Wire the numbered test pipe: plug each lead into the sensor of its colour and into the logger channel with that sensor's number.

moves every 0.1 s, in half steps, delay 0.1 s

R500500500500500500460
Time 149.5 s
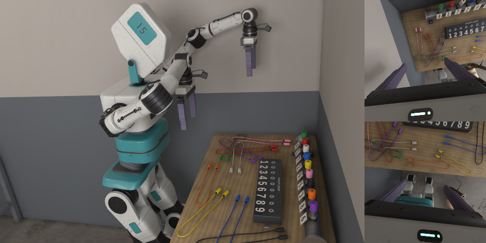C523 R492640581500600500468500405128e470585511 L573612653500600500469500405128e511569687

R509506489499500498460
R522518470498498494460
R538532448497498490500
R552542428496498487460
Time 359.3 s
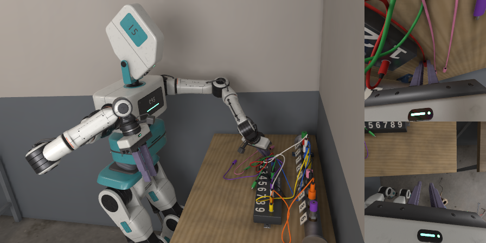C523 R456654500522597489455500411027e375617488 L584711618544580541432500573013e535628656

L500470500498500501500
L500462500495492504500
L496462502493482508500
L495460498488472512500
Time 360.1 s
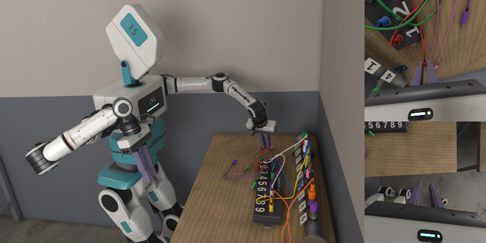C523 R456654500522597489455500411027e375617488 L582695616520591536412500547013e536622658

L489444477468450511500e501474511
L490444470469448509500
L489446463467448505500
L490452456467450501500
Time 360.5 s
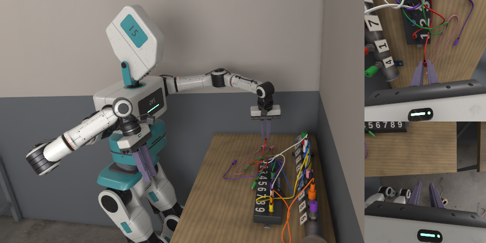C523 R456654500522597489455500411027e375618487 L579682610502599517400500510013e536617660

L491458449466450499500
L492464442466450494500
L495468440467450492500
L506470439468450489500
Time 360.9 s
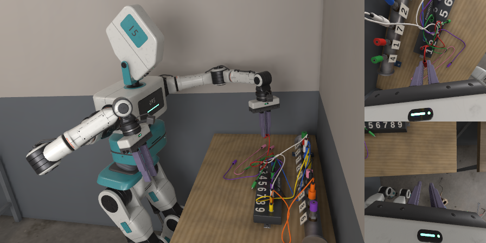C523 R456654500522597489455500411027e375618487 L577673598503600492404501471013e536616666

L520472441469450486500
L538474450472448483500e500498513
L554476460472448480500e499494512
L563482474473450477500
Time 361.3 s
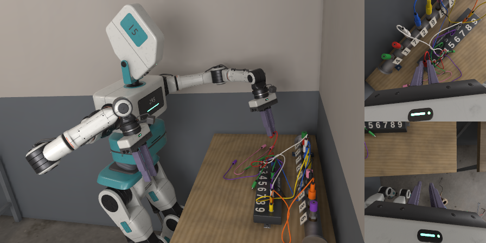C523 R456653500522597489455500411027e375617488 L583667587521594475423500437013e536616670

L569488486476450474500
L573488493480450472500
L573492500483450470500
L572494502485448469500
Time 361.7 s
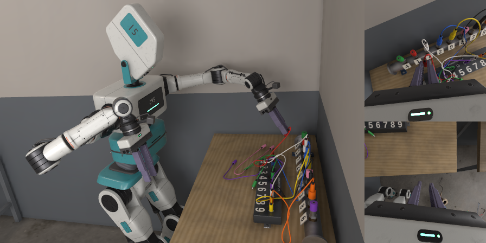C523 R456654500522597489455500411027e375617488 L599665584549583473452500412013e536616671

L572494505489450468500
L563496507492456470500
L553502508494462474500e498506454
L539512507497470479500
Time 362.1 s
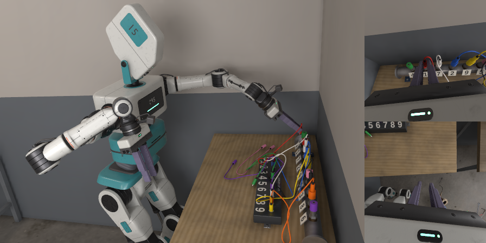C523 R456654500522597489455500411027e375617488 L613664585573568489485500401013e536619663

L525516506499478485500
L511514504500488491500
L504504503
hold
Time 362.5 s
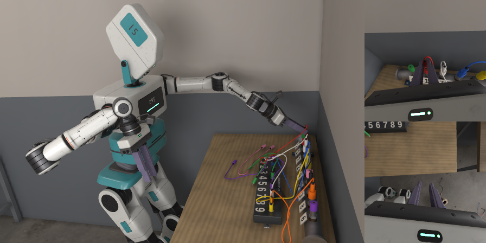C523 R456654500522597489455500411027e374617488 L618667586580560499499500400013e535621656

hold
L499510498
L499518498
L498520501
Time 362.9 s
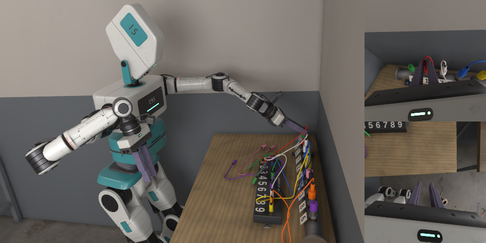C523 R456654500522597489455500411027e374617488 L618668586580560499499500400013e535621656

L500516500
L500516500
L500518500
L500518500499500503500
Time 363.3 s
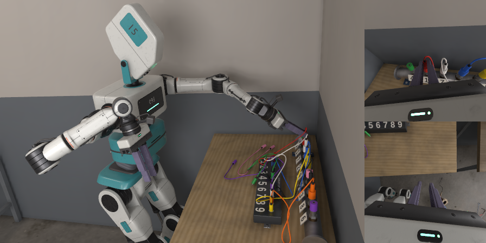C523 R456653500522597489455500411027e374617488 L618671586580559499499500400013e535623656

hold
hold
L497522499
L497530499
L498536501
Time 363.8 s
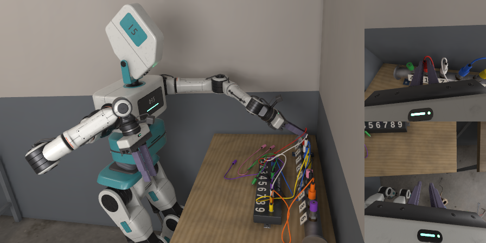C523 R455654500522597489455500411027e374617488 L618671586581559499499500400013e535624656

L500536500
L497536499501500506500
L497534499
L500520500
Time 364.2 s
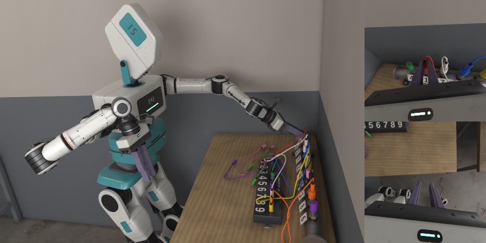C523 R455653500522597489455500411027e374617488 L618672586582558499499499400013e535625656

L500508500
L500504500
hold
hold
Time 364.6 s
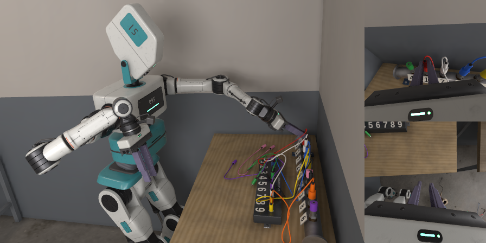C523 R456654500522597489455500411027e374617488 L618672586580560499499500400013e535625656

L500504500501500502514
hold
hold
hold
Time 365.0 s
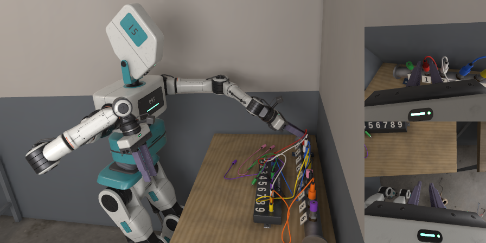C523 R456654500522597489455500411027e374617488 L618673586580560500499500400026e535625656

hold
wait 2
L483490497500500500505e501488506
L462480496e503482510
L443474492e503482514
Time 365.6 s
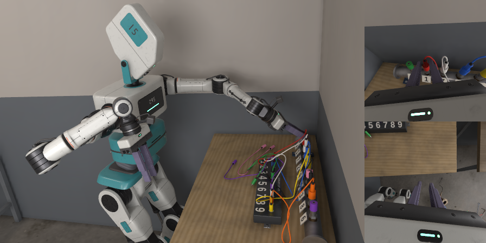C523 R456654500522597489455500411027e375617488 L617672586580560499499500400026e535624656

L427472487499500503500e501482511
L410474475501502511500e499480498
L400478464501504520500e497480486
L396482460501506529500e496478478
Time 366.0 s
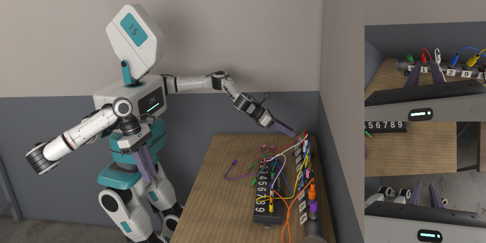C523 R456653500522597489455500411027e374617488 L601666583578563499498500400031e535619658

L394488456503508534500
L394496452504510536500
L396506451502510537500
L401528453502510537500
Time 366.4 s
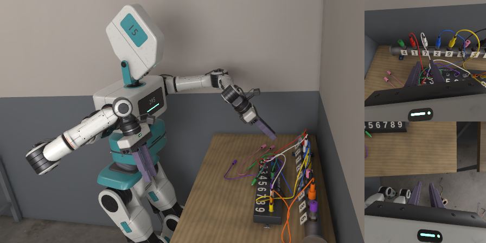C523 R456654500522597489455500411027e375618488 L578663573561579495492500400031e534616651

L408554458504510536500e491520458
L428578466506508535500e491532464
L450596475506508535500e490544471
L471606485506510535500e491550478
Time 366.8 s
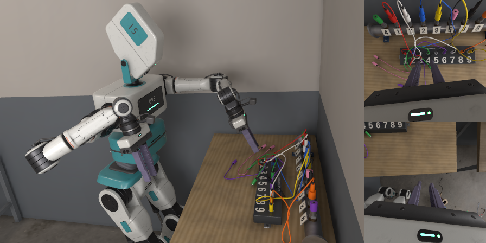C523 R456653500522597489455500411027e374617488 L558674564537593495485500401031e532620642

L482602491506510535500
L489582496504508531500
L493558499502506523500
L498532501501504511500
